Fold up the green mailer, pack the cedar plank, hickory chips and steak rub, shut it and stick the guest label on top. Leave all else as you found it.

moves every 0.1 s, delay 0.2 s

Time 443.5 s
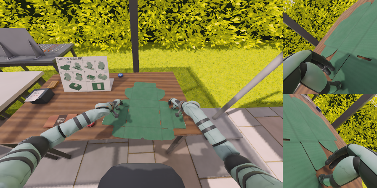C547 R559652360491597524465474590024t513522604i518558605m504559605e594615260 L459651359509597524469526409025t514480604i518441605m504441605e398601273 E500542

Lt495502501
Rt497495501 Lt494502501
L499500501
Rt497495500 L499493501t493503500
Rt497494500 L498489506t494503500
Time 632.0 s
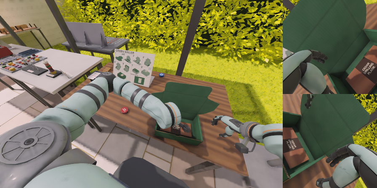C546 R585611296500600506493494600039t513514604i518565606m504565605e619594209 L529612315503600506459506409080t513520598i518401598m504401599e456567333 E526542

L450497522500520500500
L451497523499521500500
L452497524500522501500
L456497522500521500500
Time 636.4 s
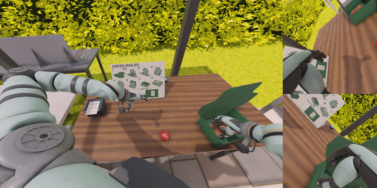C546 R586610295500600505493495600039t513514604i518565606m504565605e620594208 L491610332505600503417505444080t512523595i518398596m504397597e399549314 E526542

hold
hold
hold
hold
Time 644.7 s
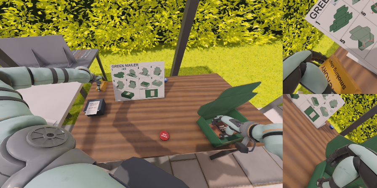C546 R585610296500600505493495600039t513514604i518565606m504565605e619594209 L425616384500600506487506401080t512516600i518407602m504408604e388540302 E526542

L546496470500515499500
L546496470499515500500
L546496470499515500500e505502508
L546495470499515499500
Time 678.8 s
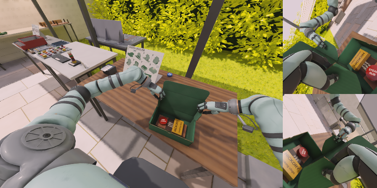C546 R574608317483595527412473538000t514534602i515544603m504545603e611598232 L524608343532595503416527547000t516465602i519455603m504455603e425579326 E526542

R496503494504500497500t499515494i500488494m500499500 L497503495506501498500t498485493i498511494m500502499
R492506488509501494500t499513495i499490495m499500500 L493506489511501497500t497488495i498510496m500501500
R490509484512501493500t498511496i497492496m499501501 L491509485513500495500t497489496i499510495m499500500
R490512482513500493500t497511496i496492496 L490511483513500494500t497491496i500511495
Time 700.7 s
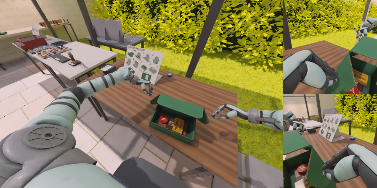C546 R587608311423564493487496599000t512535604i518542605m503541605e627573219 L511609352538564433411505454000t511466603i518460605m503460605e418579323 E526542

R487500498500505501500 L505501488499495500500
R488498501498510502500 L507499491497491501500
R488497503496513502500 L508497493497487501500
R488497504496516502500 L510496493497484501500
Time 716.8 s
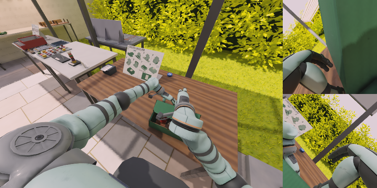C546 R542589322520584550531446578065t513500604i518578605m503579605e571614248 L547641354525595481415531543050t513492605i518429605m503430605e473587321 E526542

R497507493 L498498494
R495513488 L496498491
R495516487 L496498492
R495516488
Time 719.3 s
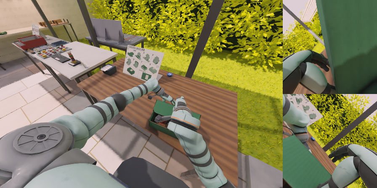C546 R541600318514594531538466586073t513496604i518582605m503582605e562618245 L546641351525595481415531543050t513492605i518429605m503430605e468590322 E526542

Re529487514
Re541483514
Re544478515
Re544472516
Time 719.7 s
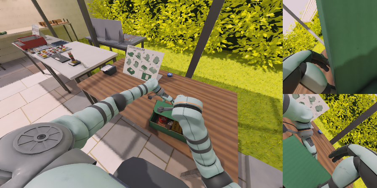C546 R541599320508598518540481590072t513497604i518582605m503582605e563613251 L546641351525595481415531543050t513492605i518429605m503430605e468590321 E526542

Re544465516
Re544456517
Re542447518
Re537440517
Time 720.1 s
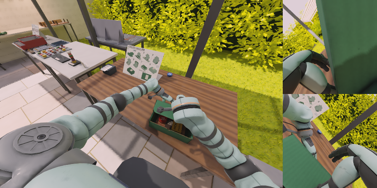C546 R541599320508598518540480589072t513497604i518582605m503582605e581602258 L546641351525595481415531543050t513492605i518429605m503430605e468590321 E526542

R501499499496500502500e526447513
R502501502491500504500
R501503503488501506500
R501507503488501506500
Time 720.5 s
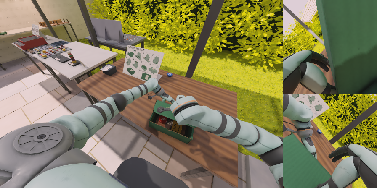C546 R542600320508598516540482590072t513497604i518582605m503582605e596578265 L546641351525595481415531543050t513492605i518429605m503430605e468590321 E526542

R501510502489500505500
R502511501490501505500
R502510501493501504500
R501509502496500502500
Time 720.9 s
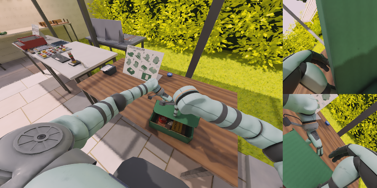C546 R542603321500600498542502591072t513497604i518582605m503582605e596577265 L546641351525595481415531543050t513492605i518429605m503430605e468590321 E526542

R501508502498500501500t500502500i499499500
R501508501t500511501i499494501m500497500
R500507500501500500500t500509501i500495501m500498500
R499506497504500498500t500508501i500495501m500497500
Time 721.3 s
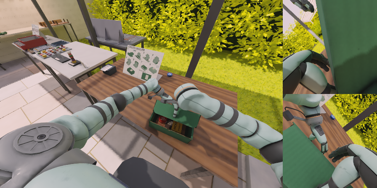C546 R543608322496599490543511590073t513496604i518582605m503582605e596579265 L546641351525595481415531543050t513492605i518429605m503430605e467590321 E526542

R498506494507500497500t500498500i500501500m500499500
R497507493508500496500i500501499
R498505494506500497500t500497499i500502499
R498502496503500499500t500501500m500499500
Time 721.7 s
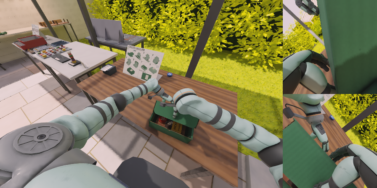C546 R543611321498600495543505590064t513502605i518578606m503579605e596582263 L546641351525595481415531543050t513492605i518429605m503430605e468590321 E526542

Rt500507501i500498501m500498500
R500499499
Rt501507501i500496501m500497500
Rm500496500
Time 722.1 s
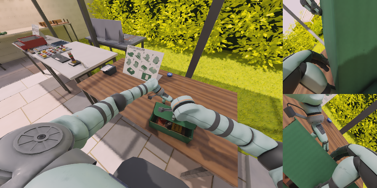C546 R542613320500600501543499590067t512500605i518580605m503579605e596584262 L546641351525595481415531543050t513492605i518429605m503430605e468590321 E526542

Rt500505500
hold
hold
R498504495507500496500m500498500
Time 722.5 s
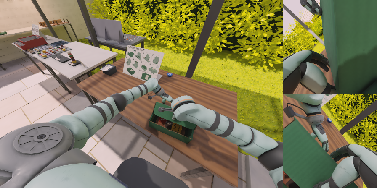C546 R542613320500600501543499590063t513502605i518578606m503578605e596584262 L546641351525595481415531543050t513492605i518429605m503430605e468590321 E526542

R496510492513500493500i500497500m500497500
R496512491516500493500t500504500
R496513491516500493500t500504500
R497514492516500493500t500505500i500497500m500497500
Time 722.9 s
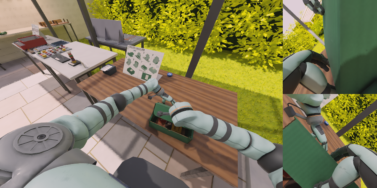C546 R542615319506599511542488590060t513504605i518577606m503577605e596587260 L546641351525595481415531543050t513492605i518429605m503430605e468590321 E526542

R497514493516500492500
R497515493516500492500t501504500i500497500m500497500
R497516493515500493500t501504500i500497500m500497500
R497517493514500494500t501504500i500496500m500496500e496507497
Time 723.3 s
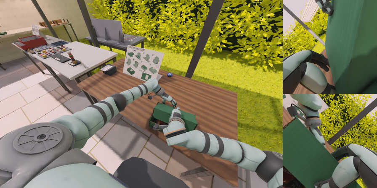C546 R541621317516593534540462584056t512506605i518575606m503574605e594593257 L546641351525595481415531543050t513492605i518429605m503430605e468590322 E526542

R497516493512500495500t501505500
R498510496507499497500i500496500
R500503498m500496500
hold
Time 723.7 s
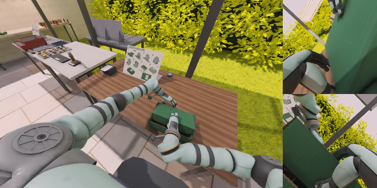C546 R540627315525582552535442574052t513508605i518573606m503573605e592597255 L546641351525595481415531543050t513492605i518429605m503430605e468590322 E526542

R500500499
hold
R500500499496501502500t500505500
R499500499492501504500
R499501498490500504500
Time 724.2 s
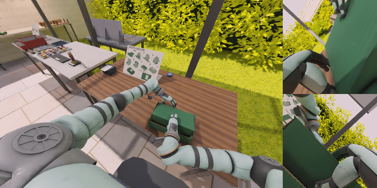C546 R540628315525580554534441573052t513508605i518573606m503573606e592598255 L546641351525595481415531543050t513492605i518429605m503430605e468590322 E526542

R500501499489500505500t500503500i500498500m500498500
R500500499487500506500t500501500i500499500m500499500e504494503
R499500498486500507500t500499500i500501500m500501500
R498501497485500507500t500499500m500501500
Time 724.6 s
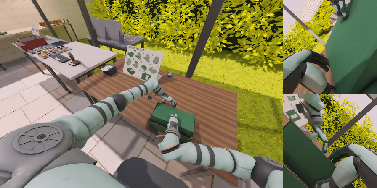C546 R539629314520588543538453580051t513508605i518573606m503572605e593598254 L546641351525595481415531543050t513492605i518429605m503430605e468590322 E526542

R498501497484500507500e502495503
R498501496487500506500t500499500i500501500m500501500
R498501495492499504500t500496500i500505500m500503500
R498502495494499503500t500491500i500509500m500507500
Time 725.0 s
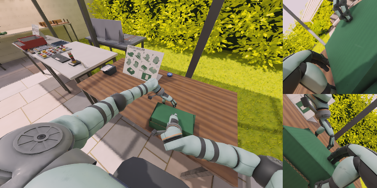C546 R538629313511597522541475588055t513507605i518574606m503575605e593596255 L546641351525595481415531543050t513492605i518429605m503430605e468590322 E526542

R498503495495499502500t500495500i500506500m501503500
R498504495496499502500t500492500i500510499m501507500
R498504496497499502500t500494500i500505499m501506500
R498506497i500503500m501505500
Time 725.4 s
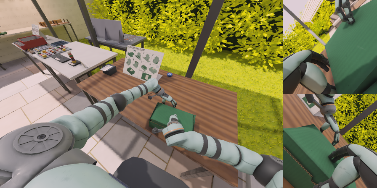C546 R537630311506599513541486590069t513500605i518582606m503582605e594596255 L546641351525595481415531543050t513492605i518429605m503430605e468590322 E526542

R499508497499500500500i500498500
R499509497i500497501
R499508497m500500501
R499505498m500498501
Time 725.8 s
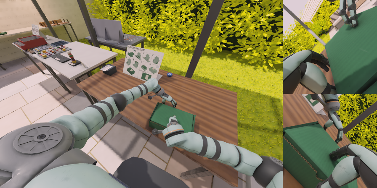C546 R537633310505599510541489591080t512495605i518587605m504588605e594597254 L546641351525595481415531543050t513492605i518429605m503430605e468590322 E526542

Ri500501499
Ri500501499m500496501
Ri500501499m500495501
Ri500501498m500494501
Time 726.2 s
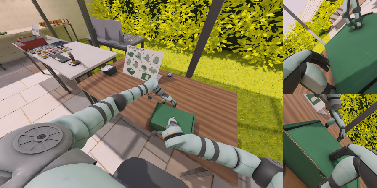C546 R537635309505599510541489591079t512495605i518584606m504589605e594597254 L546641351525595481415531543050t513492605i518429605m503430605e468590322 E526542

Rm500493501
R500499498t500502500i500501499m500495501 L499496500
R500486498t500507500i500495500m500490501e502494504 L498486506
R500471499t500511500i500489501m500487500e502491506 L495474511t500497500i500503500m500503500
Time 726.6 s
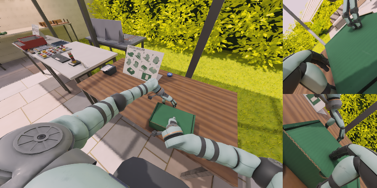C546 R537635309505599510541488591079t512495605i518584605m503589605e594597254 L546641351525595481415531543050t513492605i518429605m503430605e468590322 E526542

R503464499t500510500i500486501m500489500e503491505 L488465510t500491500i500508500m500509500
R507466496500498500500t500509499i500487500m500489499e509489502 L481459507500499500500t500495500i500506500m500506500
R521473492499493500500t500510500i500488500m500488500e526483492 L473459502500495501500t500491499i500505499m500503499
R536481489499489500500t500511500i500489500m500488500e543477477 L469464496500490503500t500499500i500502500m500502500
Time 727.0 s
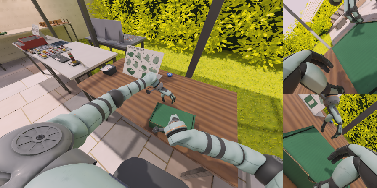C546 R537624309504599510540490591055t513506605i518573606m504575605e594595255 L542630356525595482415531543040t513487605i518434605m503435606e464586324 E526542

R546486487498487500500t500510500i500495500m500489500 L466475487500481505500t500496500i500505500m500505500
R551488485498486500500t500503500i500495500m500495500 L463484479500472507500t500497500
R553489484498485500500t500503500m500497500 L461489475500469508500t500492499i500505499m500502499
R553489484499484500500t500503499i500496499 L461490474501468508500t501481495i499511497m500505498
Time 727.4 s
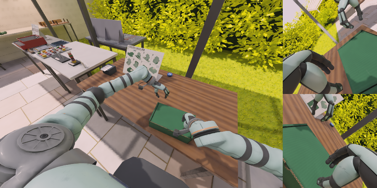C546 R554616304502600508524492597031t513517605i517561605m504560605e610586246 L528617354522597488406525523031t513483605i518439605m503439605e441583327 E526542

R553489484498484501500t501511497i500492498m500496499 L462491475501468508500t500499500i500501500m500501500
R549489485498485501500t500502500i500498500m500499500 L463491475500468507500t501494499i500505500m500504500
R536491490499490500500i500502501 L463491476500468508500t500509502i500495502m500498501
R521494495500494500500 L465490478500470508500i500496501
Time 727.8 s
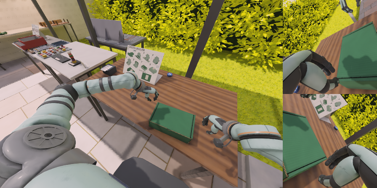C546 R577612298500600506501494600020t513523603i517555604m504558605e627571221 L511613344513599499404513476016t513473603i517445604m503443604e414574323 E526542

R509498498t500498500m500501500 L478493487500481504500
Rt500499500 L493497496500493501500
R499499500
hold
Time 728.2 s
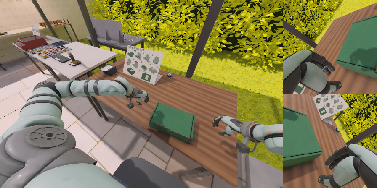C546 R585610296499600505493495600025t513520604i518558605m504558605e630563210 L499610337505600504417506445025t513479604i518442605m503441605e403566319 E526542

hold
hold
hold
R498499498
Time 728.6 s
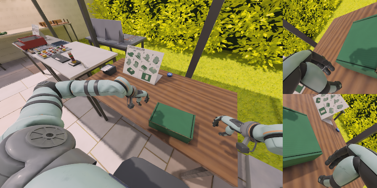C546 R585610295499600505493495600025t513520604i518558605m504559605e630563209 L499610337505600503417506444026t513480604i518441605m503441605e403566318 E526542

hold
hold
hold
B500502499
B500507497
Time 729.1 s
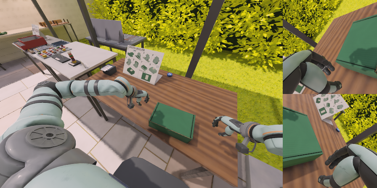C546 R585610295499600505493495600025t513520604i518558605m504559605e630563209 L499610337505600503417506444026t513480604i518441605m503441605e404566318 E526542

R499498500 B500514494
B500522492
B501529489
B501536486
